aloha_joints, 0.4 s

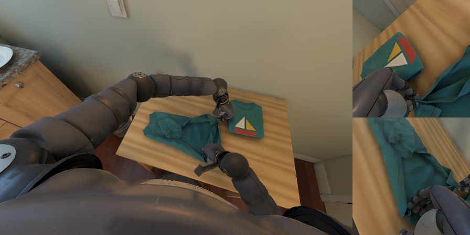R joints -13 26 -38 137 3 -87 21, 265 -97 815, -20 -9 -98, 88 43 -21, 40, tips 15 19 124, 21 75 125, 4 74 125, -13 74 122, -28 77 109. L joints 67 -2 -95 60 87 -52 -33, 498 -138 813, 1 18 -98, 3 98 18, 0, tips 15 -43 124, 22 -52 126, 3 -46 124, -13 -47 122, -28 -49 109. Torso joints 737. Camera 115 14 1430, 48 11 -87, 22 -98 0
[1.176, -0.035, -1.665, 1.048, 1.513, -0.900, -0.581, 0.00, 0.015, -0.043, 0.124, 0.022, -0.052, 0.126, 0.003, -0.046, 0.124, -0.013, -0.047, 0.122, -0.028, -0.049, 0.109, -0.233, 0.446, -0.670, 2.397, 0.046, -1.521, 0.366, 0.42, 0.015, 0.019, 0.124, 0.021, 0.075, 0.125, 0.004, 0.074, 0.125, -0.013, 0.074, 0.122, -0.028, 0.077, 0.109, 0.737]

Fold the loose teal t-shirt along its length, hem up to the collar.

[1.176, -0.035, -1.665, 1.048, 1.513, -0.900, -0.581, 0.00, 0.021, -0.081, 0.100, 0.018, -0.025, 0.112, 0.005, -0.036, 0.118, -0.013, -0.048, 0.122, -0.028, -0.050, 0.109, -0.256, 0.540, -0.656, 2.440, 0.106, -1.391, 0.305, 0.42, 0.015, 0.019, 0.124, 0.021, 0.075, 0.126, 0.004, 0.074, 0.125, -0.013, 0.075, 0.122, -0.028, 0.077, 0.109, 0.737]
